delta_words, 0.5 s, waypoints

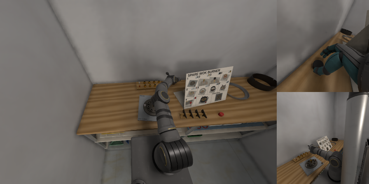R 374 661 706, 1 86 51, 97 -12 19, 45, tips 13 10 104, 20 68 105, 6 68 105. Base. Camera 694, 0 76 65, 100 0 0

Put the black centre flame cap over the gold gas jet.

R right 1 down 19 away 2 open 1t500500500i500500500m500500500 B500500500
